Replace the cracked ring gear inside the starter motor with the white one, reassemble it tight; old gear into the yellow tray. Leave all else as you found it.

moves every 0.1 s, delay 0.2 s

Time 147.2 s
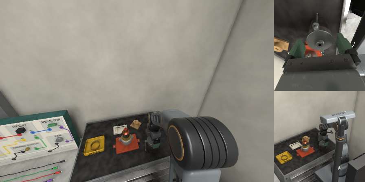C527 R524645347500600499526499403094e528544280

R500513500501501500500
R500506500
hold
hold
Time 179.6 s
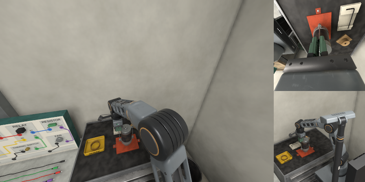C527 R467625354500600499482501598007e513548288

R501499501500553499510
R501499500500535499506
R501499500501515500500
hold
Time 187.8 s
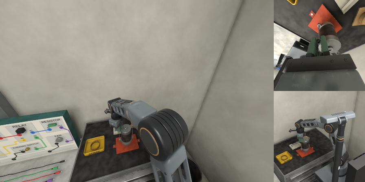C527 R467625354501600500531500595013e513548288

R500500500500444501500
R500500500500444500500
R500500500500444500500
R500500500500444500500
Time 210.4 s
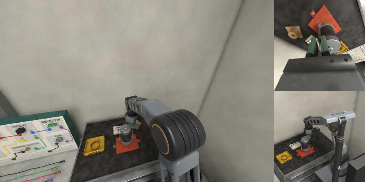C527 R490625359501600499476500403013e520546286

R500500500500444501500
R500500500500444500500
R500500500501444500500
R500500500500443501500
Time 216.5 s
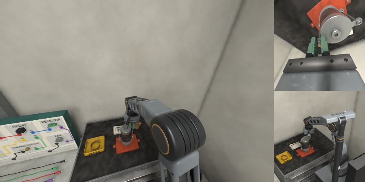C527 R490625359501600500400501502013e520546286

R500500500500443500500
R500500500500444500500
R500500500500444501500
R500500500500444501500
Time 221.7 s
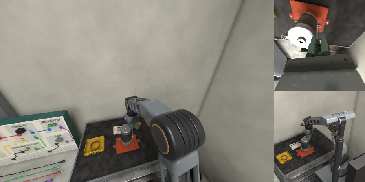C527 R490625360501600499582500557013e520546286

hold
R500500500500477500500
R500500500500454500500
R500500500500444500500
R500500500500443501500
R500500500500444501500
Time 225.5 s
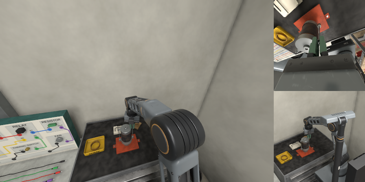C527 R490625360501600499598499482007e520546286

R500500500500556500500
R500500501500555500500
R500500501500556500500
R499500501500556499500
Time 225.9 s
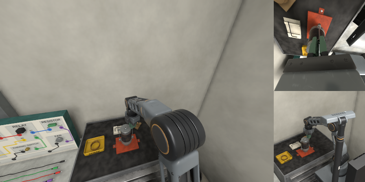C527 R490625359501600499554499416007e520546286

R499500502500556499500
R499500502500556500500
R499500502501556500500
R499500503501556500500
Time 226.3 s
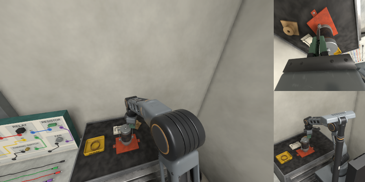C527 R490625359501600499474499404007e520546286

R500500503501556500500
R500500503500556500500
R500500503500556500500
R500500503501556499500
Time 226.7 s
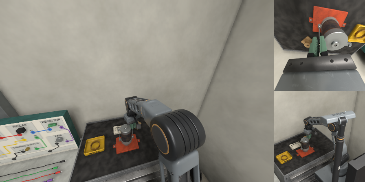C527 R490625359501600499411500454007e520546286

R501500503501556499500
R501500503501556500500
R502500503501556500500
R502500503500556499500
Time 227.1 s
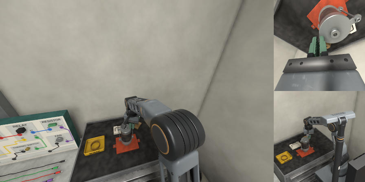C527 R490625359501600499406501534007e520546286

R502500503500556499500
R502499503501556499500
R502499502501556499500
R502499502501557499500
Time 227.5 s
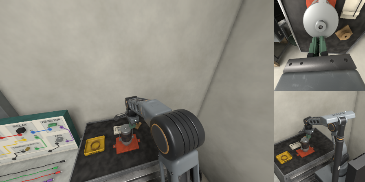C527 R490625359500600499462502592007e520546286

R502499502500556499500
R502499502500556499500
R502499502500553499510
R502499501501534499506
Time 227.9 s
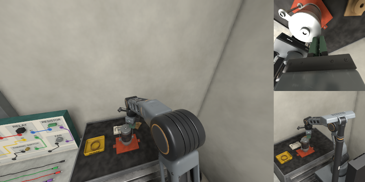C527 R490625359500600499542501591007e520546286

R501499501501514499500
R501499501500504500500
hold
hold
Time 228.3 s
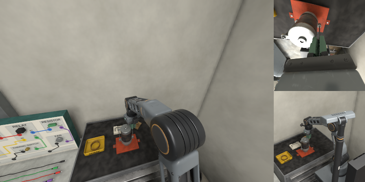C527 R490625359501600500582500557008e520546286

hold
hold
hold
R500500500500476500500
R500500500501453500500
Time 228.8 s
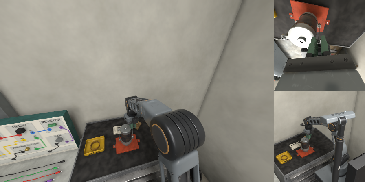C527 R490625360500600499583500556013e520546286

R500500500501444500500
R500500500500444500500
R500500500499444500500
R500500500500444501500
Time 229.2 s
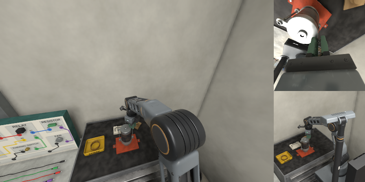C527 R490625360501600500541500591013e520546286

R501500500500444501500
R501500500500444500500
R500500500500444500500
R500500500500444500500
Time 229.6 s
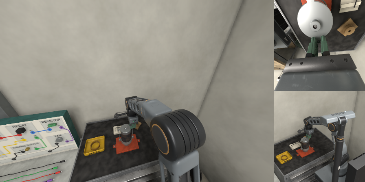C527 R490625360500600500461500592013e520546286

R500500500500443500500
R500500500500444500500
R500500500500445501500
R500500500500443501500
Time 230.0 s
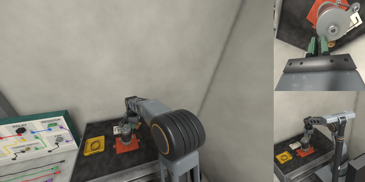C527 R490625360501600500405501532013e520546286

R500500500500444500500
R500500500500444500500
R500500500500443500500
R500500500500444500500
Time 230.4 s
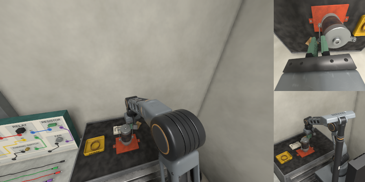C527 R490625360501600500412500453013e520546286

R500500500500444500500
R500500500500444500500
R500500500500444501500
R500500500500444501500
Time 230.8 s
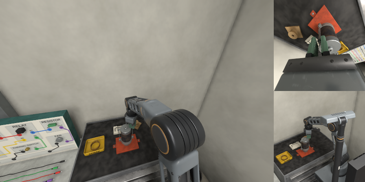C527 R490625360501600500476500403013e520546286

R500500500500443500500
R501500500500443500500
R500500500500443500500
R500500500500444501500
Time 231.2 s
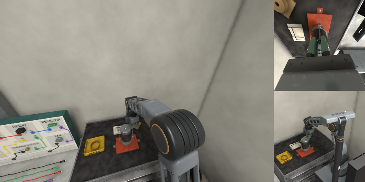C527 R490625359501600499556499417013e520546286

R500500500500444501500
R500500500500447500487
R500499500500466500500
R500500500500486500500
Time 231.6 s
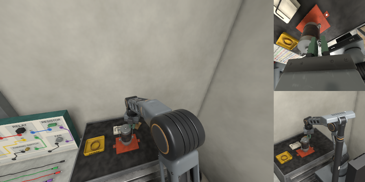C527 R490625359501600499599499486013e520546286

hold
R500500500500505500500
R501500500500525500500
R501500500500545500500
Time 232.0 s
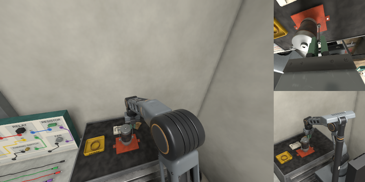C527 R490625359501600499599499517008e520546286

R501500500500555500500
R501500500500556499500
R500500501500557499500
R500499501500556499500
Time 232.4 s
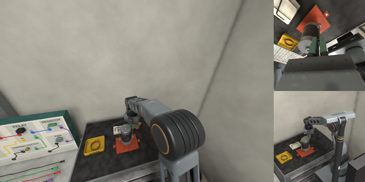C527 R490625359500600499593499463007e520546286

R500499501500556500500
R500499501500557500500
R500499501500557500500
R500499502500556500500
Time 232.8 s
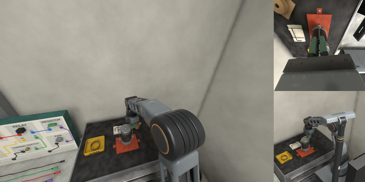C527 R490625359501600499535499406007e520546286

R500499502500556499500
R500499502501555499500
R500499502501556500500
R500499503501556500500
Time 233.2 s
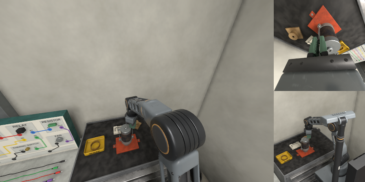C527 R490625359501600499454499411007e520546286

R500499503500556500500
R500499503500556500500
R500499503501557499500
R501499503501557499500
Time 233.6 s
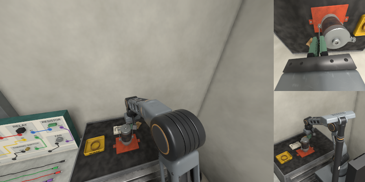C527 R490625359501600499403500474007e520546286

R501499503501557500500
R502499503501556500500
R502499503500556499500
R502499503500556499500
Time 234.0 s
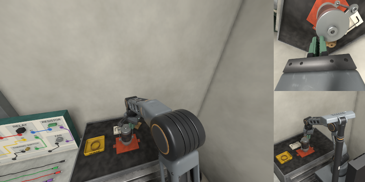C527 R490625359501600499416501555007e520546286

R502499503501557499500
R502499502501557499500
R502499502501556499500
R502499502500556499500
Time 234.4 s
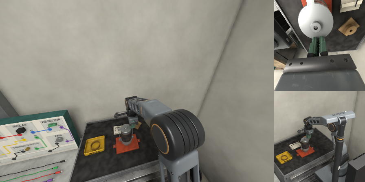C527 R490625359500600499484501599007e520546286

R500499502500556500500
R500499502501552500500
R500499503501533499500
hold
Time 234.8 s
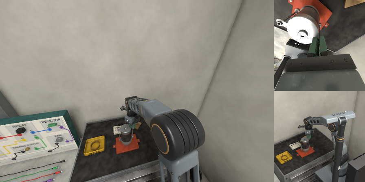C527 R490625359501600499562501578007e520546286

R501499502501502500500
hold
hold
R501499502500500500510
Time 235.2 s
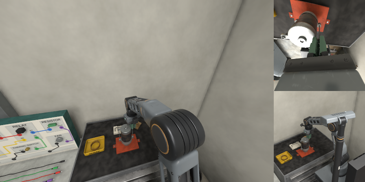C527 R490625359501600499582500557007e520546286

R501499502500500500506
hold
hold
hold
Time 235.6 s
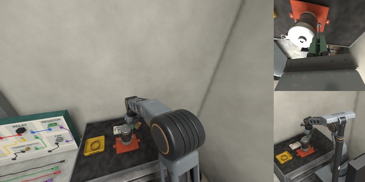C527 R490625359501600499583500556013e520546286

hold
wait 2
R500496500
R500492500500498500503
R499492500500491500500
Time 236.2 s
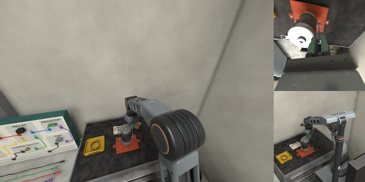C527 R490625360501600499582500557013e520546286

R499494500500481500500
R497495499500468500500
R496495499500457501503
R494496498500449501500
